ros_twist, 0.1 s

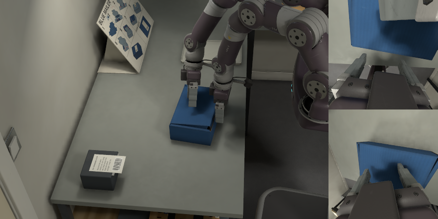R 509 -2 114, -1 37 -93, 29 -89 -35, 80. L 388 21 103, 1 0 -100, 1 -100 0, 94. Base. Camera 159 1285 1321, 25 -69 -68, -96 -28 -7

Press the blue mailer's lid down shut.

right_twist: {linear: {x: -0.002, y: -0.006, z: -0.028}, angular: {x: 0.00, y: 0.00, z: 0.00}}
right_gripper: {position: 0.080}
left_twist: {linear: {x: -0.015, y: 0.001, z: 0.017}, angular: {x: 0.00, y: 0.00, z: 0.00}}
left_gripper: {position: 0.094}
cmd_vel: {linear: {x: 0.000, y: 0.000}, angular: {z: 0.00}}
